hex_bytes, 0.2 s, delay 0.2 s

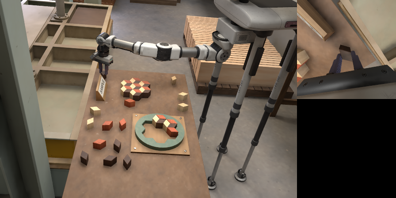R -198 975 1568, 1 100 1, -89 0 46, 30. Base. Camera 1020, 5 59 80, 100 -9 0

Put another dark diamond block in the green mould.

8017FA771800800800FFF800800800
